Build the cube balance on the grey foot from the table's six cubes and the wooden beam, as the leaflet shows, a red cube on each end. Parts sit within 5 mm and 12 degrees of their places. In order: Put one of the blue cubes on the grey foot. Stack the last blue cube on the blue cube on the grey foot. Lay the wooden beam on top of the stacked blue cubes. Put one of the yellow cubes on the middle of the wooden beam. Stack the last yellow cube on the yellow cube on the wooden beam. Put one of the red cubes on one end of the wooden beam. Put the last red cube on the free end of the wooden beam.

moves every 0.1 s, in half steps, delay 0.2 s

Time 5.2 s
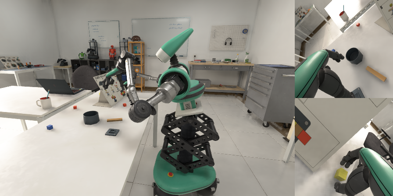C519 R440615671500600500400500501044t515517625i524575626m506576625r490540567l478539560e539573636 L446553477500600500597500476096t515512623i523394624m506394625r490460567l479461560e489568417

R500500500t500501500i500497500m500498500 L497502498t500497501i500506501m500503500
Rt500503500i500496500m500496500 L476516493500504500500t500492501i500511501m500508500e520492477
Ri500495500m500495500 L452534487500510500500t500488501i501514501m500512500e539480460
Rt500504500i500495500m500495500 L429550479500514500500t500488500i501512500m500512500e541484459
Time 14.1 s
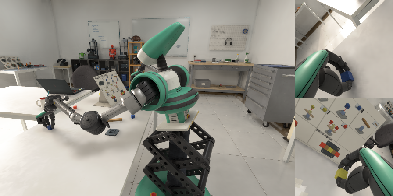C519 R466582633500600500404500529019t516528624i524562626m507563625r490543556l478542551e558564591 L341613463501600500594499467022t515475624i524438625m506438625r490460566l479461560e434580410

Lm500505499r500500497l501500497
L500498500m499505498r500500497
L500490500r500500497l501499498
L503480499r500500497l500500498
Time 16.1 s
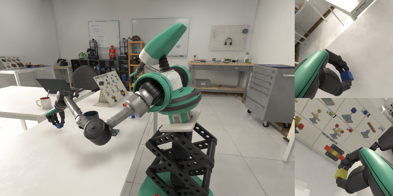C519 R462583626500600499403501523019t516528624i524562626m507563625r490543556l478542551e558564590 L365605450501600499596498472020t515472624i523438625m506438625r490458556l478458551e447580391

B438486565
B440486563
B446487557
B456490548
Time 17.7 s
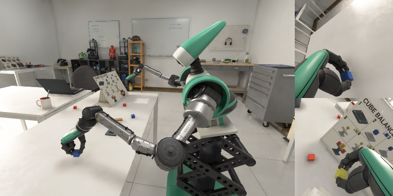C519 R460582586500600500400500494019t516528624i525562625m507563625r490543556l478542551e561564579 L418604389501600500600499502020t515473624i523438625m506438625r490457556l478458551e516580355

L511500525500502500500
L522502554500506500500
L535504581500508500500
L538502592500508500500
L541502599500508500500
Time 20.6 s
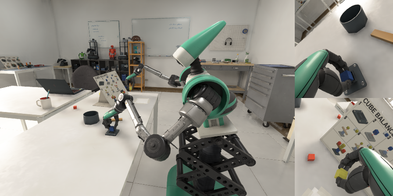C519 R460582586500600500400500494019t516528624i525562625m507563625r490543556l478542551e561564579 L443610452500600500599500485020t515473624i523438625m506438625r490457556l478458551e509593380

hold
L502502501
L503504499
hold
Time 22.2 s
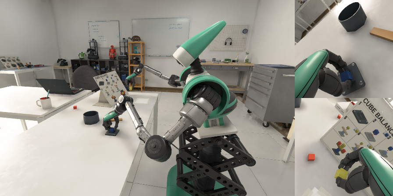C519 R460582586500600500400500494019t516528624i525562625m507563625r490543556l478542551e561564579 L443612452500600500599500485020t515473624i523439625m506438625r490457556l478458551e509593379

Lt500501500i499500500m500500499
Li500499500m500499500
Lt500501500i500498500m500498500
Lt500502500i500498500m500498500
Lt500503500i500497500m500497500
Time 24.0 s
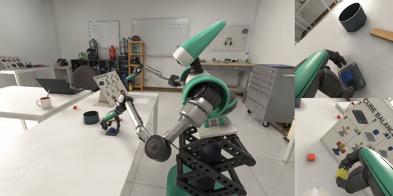C519 R460582586500600500400500494020t516528624i524562626m506563626r490543556l478542551e561564579 L443611452500600500599500485060t515490624i523416625m506416625r490459565l478461559e509593379

L530470553500534500500
L539482570500538500500
L542488576502538501500
L542494576502538501500
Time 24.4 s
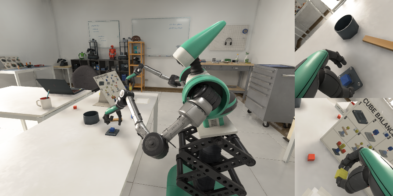C519 R460582586500600500400500494020t516528624i524562626m506563626r490543556l478542551e561564579 L447604458500600500596500471060t515490624i523416625m506416625r490460566l479461559e507591382

L543496575500540500500
L541498574500540500500
L541498574502538501500
L543498575502538501500
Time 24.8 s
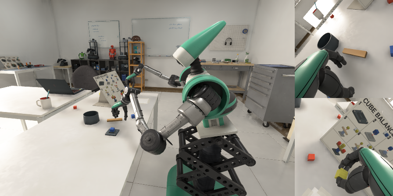C519 R460582586500600500400500494020t516528624i524562626m506563626r490543556l478542551e561564579 L455602473500600500584500446060t515490624i523416625m506416625r490460566l479461559e505591389

L543498575500538500500
L543498575500540500500
L541498574503538499500e490488542
L537498564503534499500
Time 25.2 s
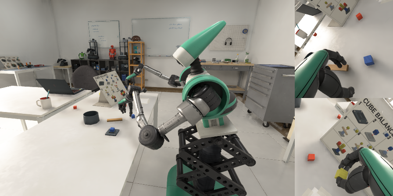C519 R460582586500600500400500494020t516528624i524562626m506563626r490543556l478542551e561564579 L464602489499600499566500425060t515490624i523416625m506416625r490460566l479461559e503591398

L529498551500530500500
L517496530500520500500
L507498513
hold
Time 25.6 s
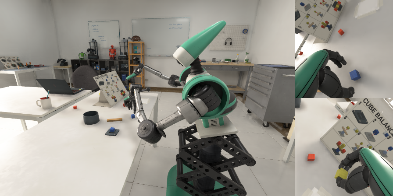C519 R460582586500600500400500494020t516528624i524562626m506563626r490543556l478542551e561564579 L471602502500600499546500411060t515490624i523416625m506416625r490460566l479461559e501589406

L500500500502500501500
hold
Lt500498500i500501500
L499520497t500494500i500505500m500506500
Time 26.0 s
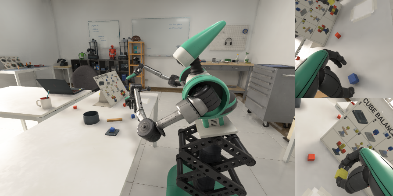C519 R460582586500600500400500494020t516528624i524562626m506563626r490543556l478542551e561564579 L472602504500600500542500409060t515490624i523416625m506416625r490460566l479461559e501588407

L497550498501502498500m500510500
L497564498t500495500i500505500m500504500
L497550498t500496500i500505500m501504500
L498528499i500505500
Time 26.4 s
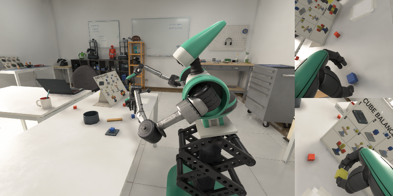C519 R460582586500600500400500494020t516528624i524562626m506563626r490543556l478542551e561564579 L472606503500600500542500409051t515486624i523420625m506421625r490460566l479461559e502590406

L500510500t500500501i501500500m500500501
Lt500495500i500502500m500502500r500500499l500500499
Lt500498500i500501500m500501500r499500500l500501500
Lt500498500r499500500
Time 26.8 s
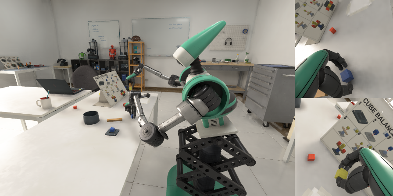C519 R460582586500600500400500494020t516528624i524562626m506563626r490543556l478542551e561564579 L471614503500600500542500409043t515483624i524425625m507424625r490460566l479461559e504593405

L500488500t500501500i500499500m500499500
Rt500511498m500495498 L500472500t500505500i500495500m500495500r501500500l501500500
L502452501t500509500i500492500m500492500
L500440500t500509500i500492500m500492500
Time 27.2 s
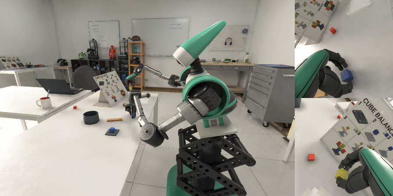C519 R460582586500600500400500494020t516528624i524562626m506563626r490543556l478542551e561564579 L471613503500600500542500409040t515480624i524425625m507425625r489460566l478461559e504592405

L501448498
L501472498
hold
hold
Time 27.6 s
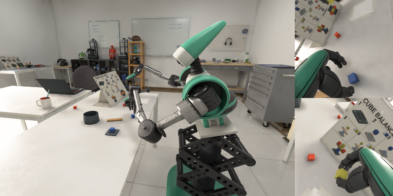C519 R460582586500600500400500494020t515528625i523562626m506563625r490543556l478542551e561564579 L471603503500600501542501409058t515490624i524416625m507416625r491460566l479461559e502589406

L500506500t500498500i500501500
L500532500t500493500i500505500m500505500
L500560500497500501500
L500562500i500505500m500505500
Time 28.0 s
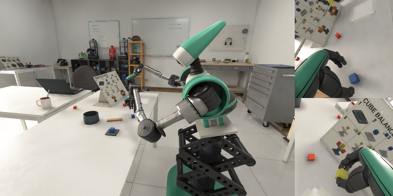C519 R460582586500600500400500494020t515528625i523562626m506563625r490543556l478542551e561564579 L471602503500600501542501409059t515490624i524416625m507416625r491460566l479461559e501589407

L500542500t500496500i500505500m500505500
L501520498i500505500m500505500
Li500501500m500501500
Lt500493499i500503499m500503499r499499498l500499498
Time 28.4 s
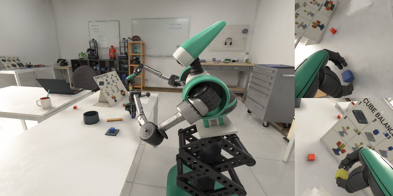C519 R460582586500600500400500494020t515528625i523562626m506563625r490543556l478542551e561564579 L471613503500600499542499409046t515483624i524423625m507422625r491460566l479461559e504592405

Lt499500500i500501500m499500500r499500500l500500501
L500496500t500499500i500501500m500501500l500500501
L500482500t500504501i500498501m500498501r500500501
L500464500t500507500i500493500m500494500
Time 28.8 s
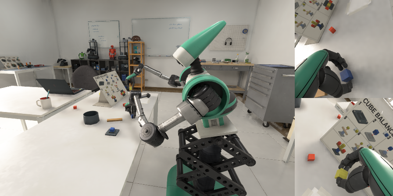C519 R460582586500600500400500494020t515528625i523562626m506563625r490543556l478542551e561564579 L471614503500600499542500409037t515478624i524426625m506426624r490460565l479461558e504593405

L500446500t500510500i500491500m500491500
L498440499t500508500i500492500
L500458500t500505500i500496500m500496500
L502482501
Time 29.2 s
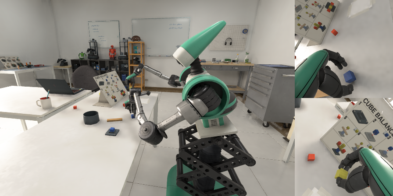C519 R460582586500600500400500494020t515528625i523562626m506563625r490543556l478542551e561564579 L471608503500600499542500409051t515486624i524420625m506420625r490460566l479461560e503591406

hold
hold
L501530498t500496500i500503500m500503500
Rt502512497 L501558498t500494500i500505500m500505500
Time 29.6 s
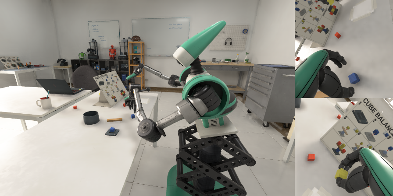C519 R460582586500600500400500494020t515528625i523562626m506563625r490543556l478542551e561564579 L471602503500600499542500409060t515490624i524416625m506416625r490460566l479461560e501589407

L501562498501500498500i500505500
L498540499t500496500i500505500m500505500
L498520499t500496500i500505500m500505500
Lt500496500i500504500m500504500
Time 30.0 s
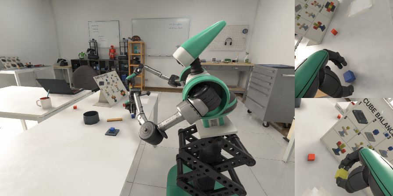C519 R460582586500600500400500494020t515528625i523562626m506563625r490543556l478542551e561564579 L471611503500600500541499409051t515486624i524420625m506420625r490460566l479461560e504592406

Lt500498500i500501500m500501500
Lt500493499i500503499m500503499r500500498l500500498
L502496501t500503500i500496500m500496500r501500500l501500500
L502482501t500510500i500490500m500490500r500500501l500500501
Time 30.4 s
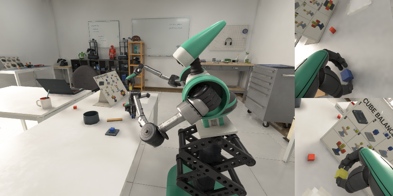C519 R460582586500600500400500494020t516528625i524562626m506563625r490543556l478542551e561564579 L471614503500600500542500409042t515481624i524425625m506425625r490460566l479461560e505593405

L500464500r500500501l500500501
L500446500t500507500
L501440498
L501458498
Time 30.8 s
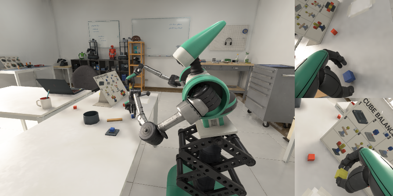C519 R460582586500600500400500494020t516528625i524562626m506563625r490543556l478542551e561564579 L471609503500600500542500409058t515489624i524416625m506416625r490460566l479461560e504592406

L500482500
Le495494497
hold
hold
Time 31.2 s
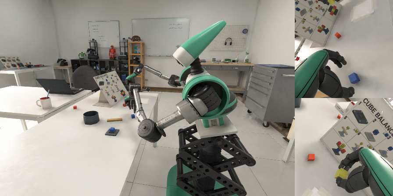C519 R460582586500600500400500494020t516528625i524562626m506563625r490543556l478542551e561564579 L471602503500600500542500409060t515490624i524416625m506415625r490460566l479461560e502589407

L500532500t500496500i500503500m500502500
L500562500501500503500t500493500i500505500m500508500
L500566500i500505500m500510500
L498542499t500496500i500505500m500504500
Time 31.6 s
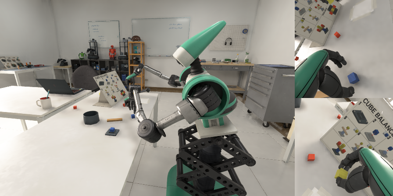C519 R460582586500600500400500494020t516528625i524562626m506563625r490543556l478542551e561564579 L471606503500600500542500409057t515489624i524417625m506417625r490460566l479461560e501589406

L500520500t500496500i500505500m500503500
Lt500501500i500500501m500500501
Lt500496500i500501500m500503500r500500499l500500499
Lt500499500i500502500m500501500r499500500l501500500
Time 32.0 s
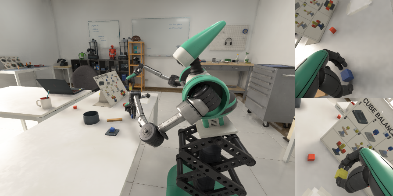C519 R460582586500600500400500494020t516528625i524562626m506563625r490543556l478542551e561564579 L471614503499600500542500409044t515482624i524424625m506424625r490460566l479461560e504593404

L500496500i500501500r499500500
Rt500511497 L500482500t500503500i500498500m500497500r500500501
L500462500t500507500i500494500m500493500
L500446500t500508500i500492500m500491500
L500440500t500507500
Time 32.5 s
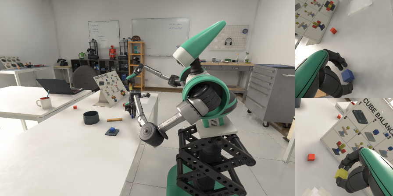C519 R460582586500600500400500494020t515528625i524562626m506563625r490543556l478542551e561564579 L471612503499600500542501409045t515483624i524423626m506424625r490460566l479461560e504592405

L501458498
L501482498
hold
hold
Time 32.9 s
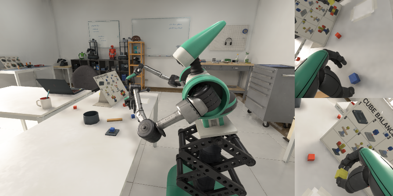C519 R460582586500600500400500494020t515528624i523562626m506563625r490543556l478542551e561564579 L471602503499600500542501409060t515491624i524416626m506416625r490460567l479461560e501589407

L502530501498500499500t500494500i500505500m500505500
L502558501499500497500i500510500
L503564499t500494500i500505500m500505500
L500542500t500496500i500505500m500505500
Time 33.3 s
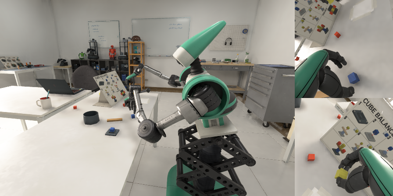C519 R460582586500600500400500494020t515528624i523562626m506563625r490543556l478542551e561564579 L471606503500600500542500409054t515488625i524419626m506419625r490460567l479461560e502589406

L500520500t500496500m500505500
Lt500500499i500501500m500501500r500500499
Lt500495499i500503499m500502499r500500498l500500499
Lt500499500i500501500m500501500r500500499l499500500
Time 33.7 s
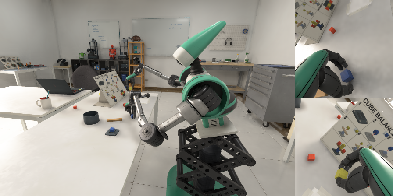C519 R460582586500600500400500494020t515528624i523562626m506563625r490543556l478542551e561564579 L471614503500600500542500409043t515483624i524425626m506425625r490460567l479461560e504593405

L501496498t500500501m500500501l500500501
L501482498t500504501i500497501m500497501r500500501l500500501
L500464500t500507500i500493500m500493500
L500446500t500508500i500490500m500491500
L500440500
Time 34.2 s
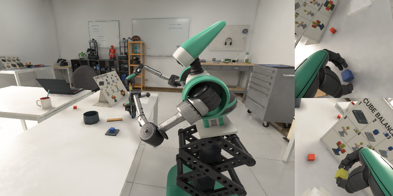C519 R460582586500600500400500494020t515528624i523562626m506563625r490543556l478542551e561564579 L471612503500600500542500409044t515483625i524425626m506424626r490460566l478461560e504592405

L500458500
L500482500
hold
hold
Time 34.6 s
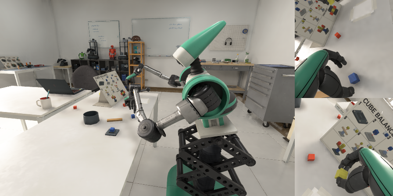C519 R460582586500600500400500494020t515528624i523562626m506563625r490543556l478542551e561564579 L471602503500600500542500409059t515490625i524416626m506416626r490460566l478461560e502589407

L500532500t500496500i500502500m500503500
L500562500499498502500t500494500i500507500m500505500
L500566500t500494500i500510500m500505500
L500542500t500496500i500505500m500505500
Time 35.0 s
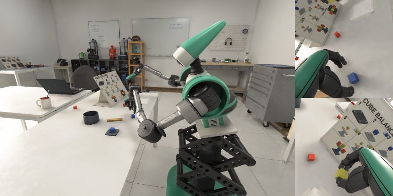C519 R460582586500600500400500494020t515528624i523562626m506563625r490543556l478542551e561564579 L471606503501600500542500409056t515488625i524417626m506417626r490460566l478461560e502589407

L500520500t500496500i500503500m500505500
Lt500499499i500502499m500501499
Lt500494499i500505499m500503499r500500498l501500498
Lt500499500i500501500m500501500r500499500l501500500
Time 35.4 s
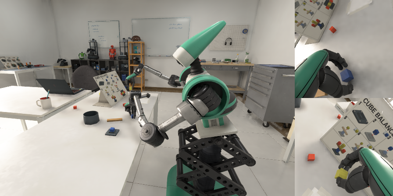C519 R460582586500600500400500494020t515528624i523562626m506563625r490543556l478542551e561564579 L471614503500600499542500409043t515482625i524425626m506424626r490460566l478461560e505593405

Rt502512497i499493498 Lt500496500i500502500m500503500r500500499l500500499
Li500503500m500503500r500500501l500500501
Lt500496500i500505500m500505500
Lt500497500i500504500m500504500
Lt500497500i500504500m500504500
